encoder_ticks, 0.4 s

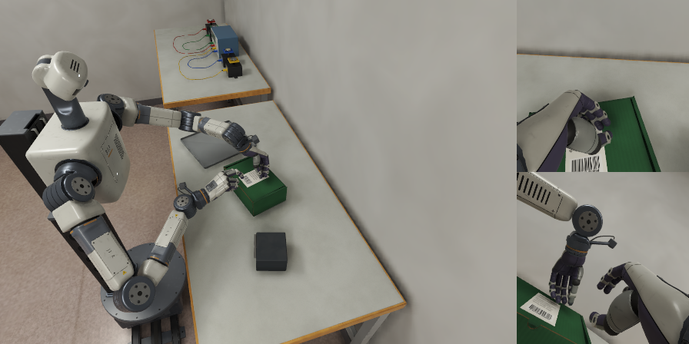R joints 33 40 -63 122 -45 -41 85, 545 -27 981, 78 38 -50, 44 23 87, 40, tips 15 20 124, 24 74 125, 7 75 125, -10 41 66, -21 40 59. L joints 59 23 -57 90 37 -83 100, 657 55 928, 10 -51 -85, -78 -57 25, 6, tips 15 -36 124, 21 -57 125, 4 -58 125, -13 -58 122, -27 -60 110. Torso joints 683. Base. Camera 538 -845 1807, 8 72 -69, 99 -11 0
2418,2504,1328,3436,1538,1579,3020,40,15,20,124,24,74,125,7,75,125,-10,41,66,-21,40,59,2723,2313,1395,3067,2464,1104,3190,6,15,-36,124,21,-57,125,4,-58,125,-13,-58,122,-27,-60,110,683,0,0,2048

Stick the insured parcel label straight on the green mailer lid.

2418,2504,1328,3434,1538,1580,3021,40,15,19,124,24,74,125,7,75,125,-10,41,66,-22,40,59,2699,2312,1386,3071,2447,1120,3200,7,15,-36,124,21,-57,125,4,-58,125,-13,-57,122,-27,-60,110,683,0,0,2048
